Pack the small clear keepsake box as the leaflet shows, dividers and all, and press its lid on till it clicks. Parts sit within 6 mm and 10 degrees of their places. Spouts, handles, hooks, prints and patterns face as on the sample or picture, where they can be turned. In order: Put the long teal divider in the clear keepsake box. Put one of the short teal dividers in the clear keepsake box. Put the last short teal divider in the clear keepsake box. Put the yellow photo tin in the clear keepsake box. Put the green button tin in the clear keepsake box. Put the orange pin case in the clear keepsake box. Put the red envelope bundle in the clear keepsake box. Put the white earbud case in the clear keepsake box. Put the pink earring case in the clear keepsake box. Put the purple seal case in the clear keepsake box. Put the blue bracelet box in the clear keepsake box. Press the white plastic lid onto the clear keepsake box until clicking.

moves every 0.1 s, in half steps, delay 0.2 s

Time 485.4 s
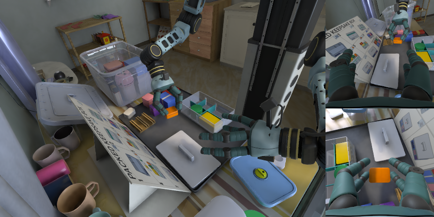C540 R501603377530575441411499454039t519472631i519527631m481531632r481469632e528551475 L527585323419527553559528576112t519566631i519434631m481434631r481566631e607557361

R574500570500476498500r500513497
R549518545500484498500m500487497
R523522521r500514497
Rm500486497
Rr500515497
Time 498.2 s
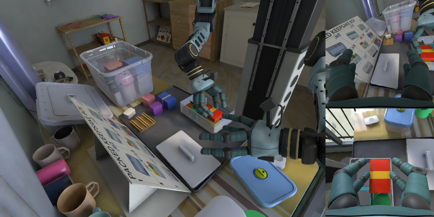C540 R536607370538577449421499439052t519465631i519534631m481530631r481470631e544555468 L527585323419528552559528576112t519566631i519434631m481434631r481566631e606557361

Rm500486496r500513496
Rm500488497
Rm500489498r500513497
Rm500490498r500513497
Rm500491499r500512498
Rm500491499r500511498
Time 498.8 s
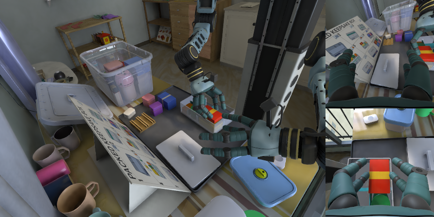C540 R535608370538578449421499439053t519465631i519534631m481530630r481469630e543555467 L527585323419528552559528576112t519566631i519434631m481434631r481566631e606557361

Rt500495500i500505500m500497500r500505499
Rt500491500i500510500m500503500r500498500
Rt500491500m500506500r500496500
Rm500508500r500493501
Rm500509500r500491501
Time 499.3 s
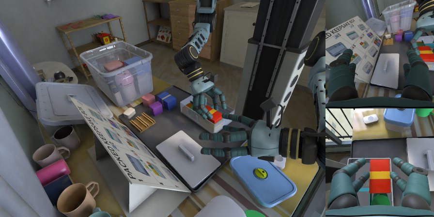C540 R536608370538577449421499439067t519458631i519541631m481533631r481468630e543555467 L527585323419528552559528576112t519566631i519434631m481434631r481566631e607557361

Rm500508500r500491501
Rm500506500r500493500
hold
hold
hold
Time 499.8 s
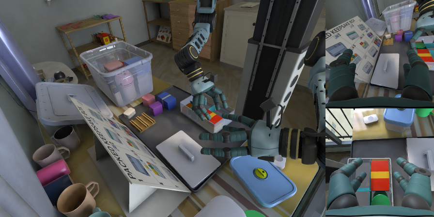C540 R535608370538577449421499439072t519456631i519544631m481543631r481458631e543555468 L527585323419528552559528576112t519566631i519434631m481434631r481566631e606557361

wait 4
R502482502t500512500i500488500m500488500r500512500
R498466502500498500500
R484454507500490504500t500512500i500488500m500488500r500512500
R465458512498478508500t500502500i500496500m500496500r500504500
R445474517499468514500t500506499i500491499m500491499r500509499
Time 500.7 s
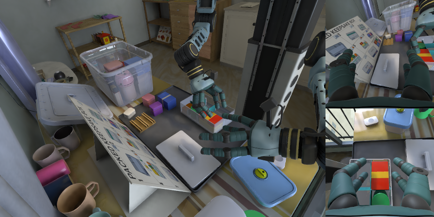C540 R534603370538578450423498437049t519468631i519533631m481533631r481468631e543555468 L527585323419527552559528576112t519566631i519434631m481434631r481566631e606557361

R435494520499460516500t500502500i500497500m500498500r500503500
R429506522501458518500t500507499i500491499m500491499r500509499
R429510522499458518500t500501500i500500501m500500501r500499500
R427510522499458520500i500501500
R429512522499458520500
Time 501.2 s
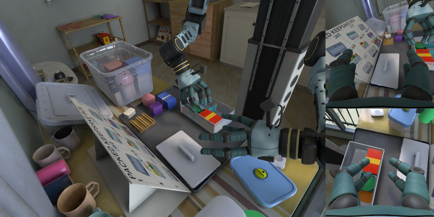C540 R520602375541583461445489418038t519473631i519527631m481527631r481474631e528554466 L527585323419528552559528576112t519566631i519434631m481434631r481566631e607557361

R427512522501456520500t500499500i500502500m500502500
R429510522501456520500
R427510522501458520500
R429510524499458518500
R429510524499458518500
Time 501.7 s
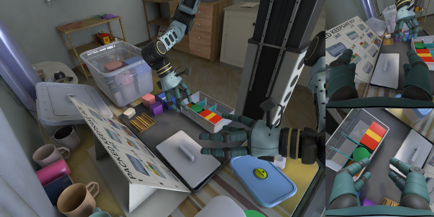C540 R506605379540588473472484405041t519471631i519529631m481529631r481471631e515551463 L527585323419528552559528576112t519566631i519434631m481434631r481566631e607557361

R429510522499458520500
R429510522501458520500
R429510522501458520500
R429510522499458520500
R429510522499456520500
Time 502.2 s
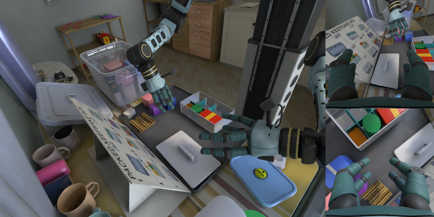C540 R490607384534593485506482402041t519471631i519529631m481529631r481471631e506546460 L527585323419528552559528576112t519566631i519434631m481434631r481566631e607557361

R429510522499456520500
R429510524501458520500
R429512524499458520500
R431512522499458520500
R431510522499458520500
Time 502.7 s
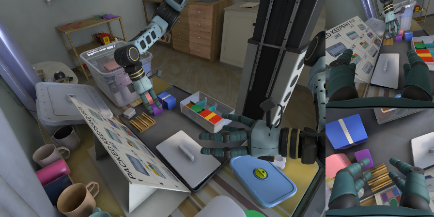C540 R474610389524597494539485409041t519471631i519529631m481529631r481471631e499542458 L527585323419528552559528576112t519566631i519434631m481434631r481566631e607557361

R431510522499458520500
R429510524499458520500
R431510524499458520500
R431508524499458520500
R435510522501460520500
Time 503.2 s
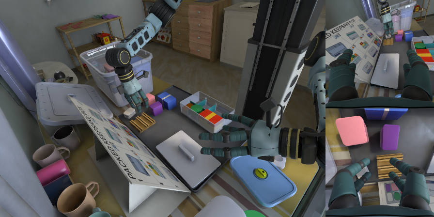C540 R457613395510599499569492428041t519471631i519529631m481529631r481471631e494538456 L527585323419528552559528576112t519566631i519434631m481434631r481566631e607557361

R447508519501468516500
R463506514501476512500
R478500507500486508500
hold
hold
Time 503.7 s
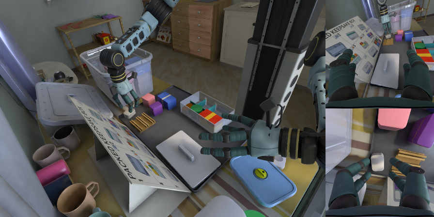C540 R448614398501600500582499443041t519471631i519529631m481529631r481471631e492536455 L527585323419528552559528576112t519566631i519434631m481434631r481566631e607557361

hold
hold
hold
R504500500
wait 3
R502510502498500500500
R502520502
R502532502
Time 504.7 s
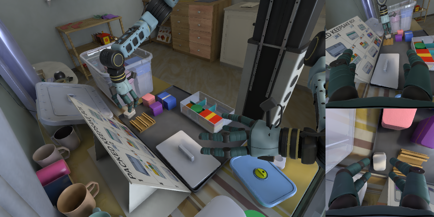C540 R447615398500600500583500444041t519471631i519529631m481529631r481471631e492536455 L527585323419528552559528576112t519566631i519434631m481434631r481566631e607557361

R502536500
R502534498
R502526500
R502516500
hold
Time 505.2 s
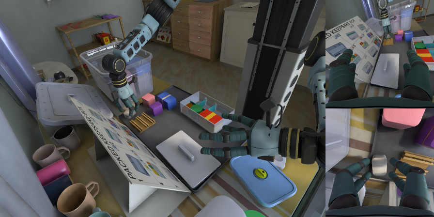C540 R447621398501600500583499444041t519471631i519529631m481529631r481471631e493537451 L527585323419528552559528576112t519566631i519434631m481434631r481566631e607557361

hold
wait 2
Rt500504500i500495500m500495500r500504500
hold
Rt500504500i500495500m500495500
Rt500504500i500495500m500495500r500504500
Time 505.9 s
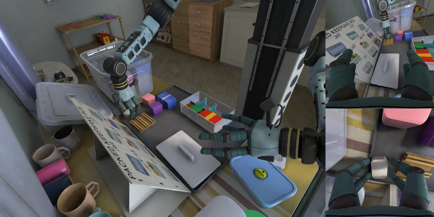C540 R447623398500600500583500444038t519473631i519527631m481528631r481472631e494538451 L527585323419528552559528576112t519566631i519434631m481434631r481566631e607557361

Rt500504500i500495500m500495500r500504500
Rt500499500i500500501m500499500r500501500
Rt500503499i500494498m500494498r500506499
Rt500508498i500487496m500487496r500512497
Rt500511497i500483494m500483494r500517495
hold
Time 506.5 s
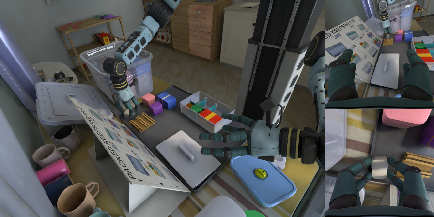C540 R447623398500600500583499444031t519476631i519523631m481523631r481475631e494538451 L527585323419528552559528576112t519566631i519434631m481434631r481566631e607557361

R504488500
R504472498m500485495
R517452489
R539432474500502500500
R570430468500506500500
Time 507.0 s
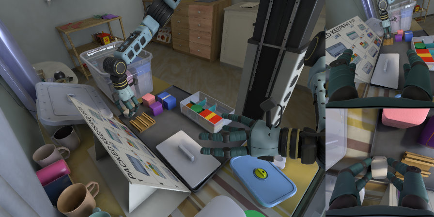C540 R448621397500600500583500444029t519477631i519522631m481522631r481476631e493537453 L527585323419528552559528576112t519566631i519434631m481434631r481566631e607557361

R603442478500512500500
R628460493500516500500
R640474502500518500500
R645480508500520498500
R645482508500520498500
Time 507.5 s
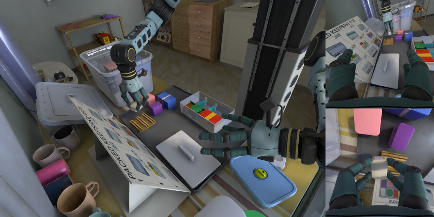C540 R465609393499600499579500438029t519477631i519522631m481522631r481476631e497539463 L527585323419527553559528576112t519566631i519434631m481434631r481566631e607557361

R647482508500520498500
R645482508500520498500
R645484508500522498500
R643488510500522498500
R621498507500518498500
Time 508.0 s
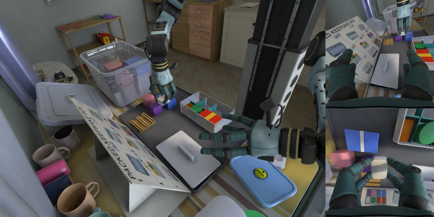C540 R496605394499600499569500428029t519477631i519522631m481522631r481476631e505543471 L527585323419528553559528576112t519566631i519434631m481434631r481566631e607557361

R584516505
R548524503500506498500
R522520501
hold
hold
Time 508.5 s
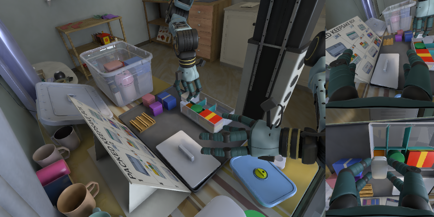C540 R516607395499600499561500421029t519477631i519522631m481522631r481476631e512547472 L527585323419528552559528576112t519566631i519434631m481434631r481566631e607557361

hold
hold
hold
R500500502
R498500502
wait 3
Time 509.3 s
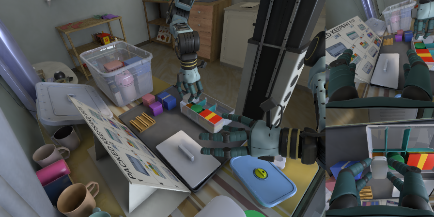C540 R516607395500600499561499421029t519477631i519522631m481522631r481476631e512547472 L527585323419528552559528576112t519566631i519434631m481434631r481566631e607557361

R502502502502500500500
R502508502502498500500e508506498
R502512502
R502514502
R498514502
R494512502
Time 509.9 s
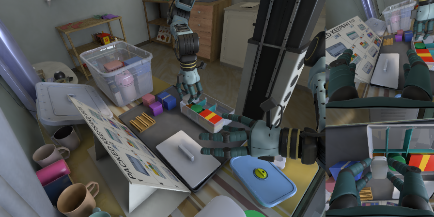C540 R516609396500600500562500421029t519477631i519522631m481522631r481476631e513548472 L527585323419528552559528576112t519566631i519434631m481434631r481566631e607557361

hold
hold
R500500500
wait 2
Rt500508498i500489497m500489497r500513496
Rt500503499i500496499m500496499r500504499
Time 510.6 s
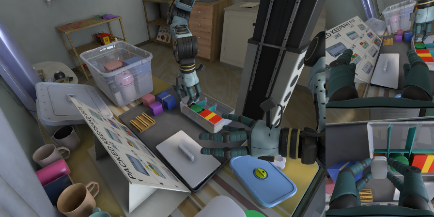C540 R515611396500600500562500421029t519477631i519522631m481522631r481476631e513547472 L527585323419528552559528576112t519566631i519434631m481434631r481566631e607557361

Rt500499500i500501500m500501500r500499500
Rt500497500i500503500m500503500r500497500
Rt500495500i500505500m500505500r500495500
Rt500486500i500515500m500515500r500487500
Rt500489500i500513500m500513500r500489500
Ri500509500m500509500r500492500
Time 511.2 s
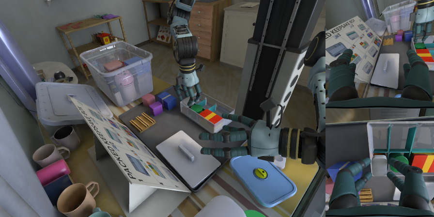C540 R515611396500600500562500421048t519467631i519531631m481531631r481468631e513547472 L527585323419528552559528576112t519566631i519434631m481434631r481566631e607557361

Rr500497500
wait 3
R502482502
R500468502500498500500
R488466507506488500500
R474478509512476499500
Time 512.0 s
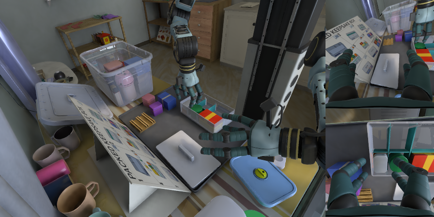C540 R515609396500600500562500421057t519463631i519537631m481537631r481463631e512547472 L527585323419528552559528576112t519566631i519434631m481434631r481566631e607557361

R465490514518466499500
R461496516520460499500
R459498518520458499500
R459498518520458499500
R459498518520458499500
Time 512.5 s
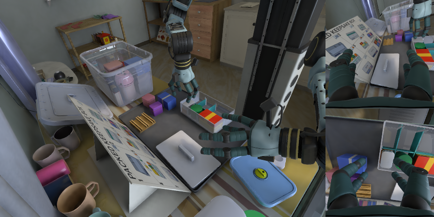C540 R509606398500600510576506436057t519463631i519537631m481537631r481463631e506545469 L527585323419528552559528576112t519566631i519434631m481434631r481566631e607557361

R459498516520458499500
R459500518520460501500
R461500516520460501500
R461500518520460501500
R461498518520458499500
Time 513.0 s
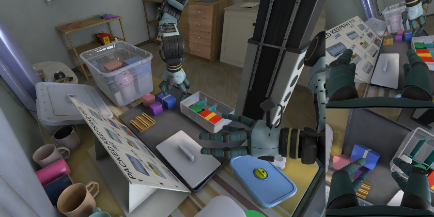C540 R499606403495597525593514467057t519463631i519537631m481537631r481463631e500542465 L527585323419528552559528576112t519566631i519434631m481434631r481566631e607557361

R461498518520458499500
R461498518520458499500
R459500518520458501500
R461500518520458501500
R461500518520460501500
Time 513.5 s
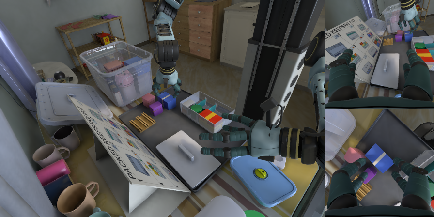C540 R490606407486592536599515499057t519463631i519537631m481537631r481463631e496539462 L527585323419528552559528576112t519566631i519434631m481434631r481566631e607557361

R461498516520460499500
R461498518520458499500
R461498518520458499500
R461498518520458501500
R461500518520460501500
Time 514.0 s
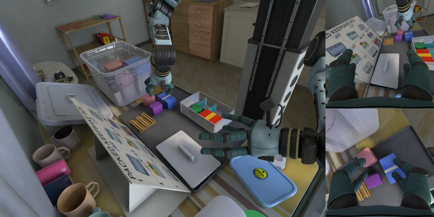C540 R482606410476587543595513528057t519463631i519537631m481537631r481463631e492536460 L527585323419528552559528576112t519566631i519434631m481434631r481566631e607557361

R461500518520460501500
R461500520520458499500
R461498520520458499500
R465498518518462499500
R471498514514470499500
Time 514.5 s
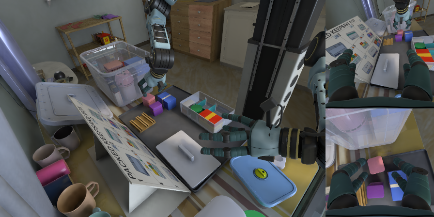C540 R472606415461580546580505560057t519463631i519537631m481537631r481463631e490533460 L527585323419528552559528576112t519566631i519434631m481434631r481566631e607557361

R479500511510478499500
R488500507506486500500
hold
hold
hold
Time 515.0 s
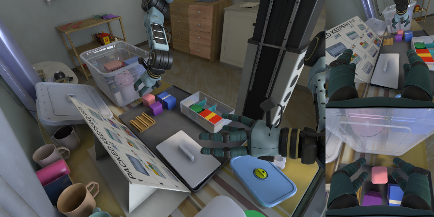C540 R467606417454577545569499572057t519463631i519537631m481537631r481463631e488531461 L527585323419528552559528576112t519566631i519434631m481434631r481566631e607557361

R502510500500500502500
R502522500
R502534500
R502538500
R502534500
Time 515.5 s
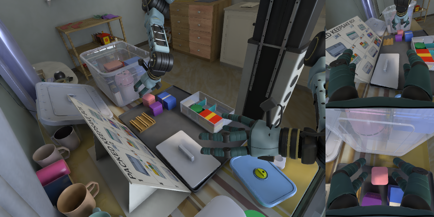C540 R467609417453576545569500572057t519463631i519537631m481537631r481463631e489532460 L527585323419528552559528576112t519566631i519434631m481434631r481566631e607557361

R502526502
R502516500
hold
hold
hold
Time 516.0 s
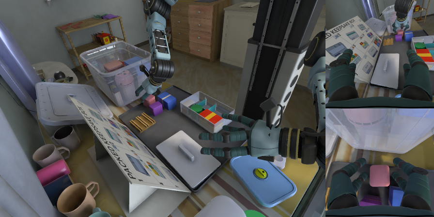C540 R467614417453576545569500572057t519463631i519537631m481537631r481463631e490534458 L527585323419528552559528576112t519566631i519434631m481434631r481566631e607557361

Rt500506500i500494500m500494500r500506500
Rt500502500i500497500m500497500r500503500
Rt500506500i500491499m500491499r500509499
Rt500505500i500495500m500495500r500505500
Ri500495500m500495500r500505500
Rt500505500i500496500m500501500r500499500
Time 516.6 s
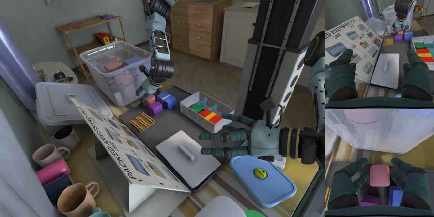C540 R467614417453576545569500572045t519468631i519530631m481531631r481469631e490534458 L527585323419528552559528576112t519566631i519434631m481434631r481566631e607557361

Rt500501500m500496500r500504500
Rt500505499i500491498m500490498r500510498
Rt500508498i500486496m500483496r500517496
Rt500509498i500486496m500482496r500518496
R502496502t500505499i500491498m500483496r500517496
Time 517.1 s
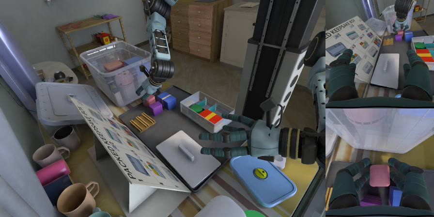C540 R467614417453576545569500572030t519475630i519521629m481530631r481470631e490534458 L527585323419528552559528576112t519566631i519434631m481434631r481566631e607557361

R502482502t500495502i500510503m500497500r500504500
R502462502m500496500
R502432502m500495500r500505500
R506408500500498500500m500494500r500507500
R520398495500488502500m500493500
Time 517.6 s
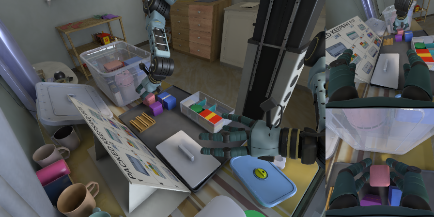C540 R467607417453577544569500573035t519474631i519525631m481530631r481470631e489532460 L527585323419528552559528576112t519566631i519434631m481434631r481566631e607557361

R537406490500478502500r500508499
R557438483500466502500m500492499r500509499
R569472478502460500500m500491498
R577496476502454500500m500490498r500510498
R579506476502452500500r500510498
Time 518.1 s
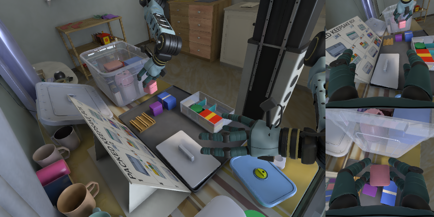C540 R476593414445576533553501585036t519474631i519526631m481530632r481470632e486527465 L527585324419528552559528576112t519566631i519434631m481434631r481566631e607557361

R579506476500452500500m500489498r500511498
R579508476500454500500m500489497r500512497
R577506476500454500500m500488497
R577508478500454500500m500487497r500513497
R577506476500452500500r500513497
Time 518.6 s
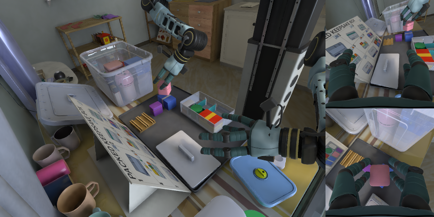C540 R493594408436576513520501598036t519474631i519526631m481530632r481471632e488530463 L527585323419528552559528576112t519566631i519434631m481434631r481566631e607557361

R577506476500452500500m500486497r500514497
R577506476500452500500m500485496r500514496
R575508478502454500500r500515496
R575508476502454500500m500484496
R575508476500454500500m500484496r500516496
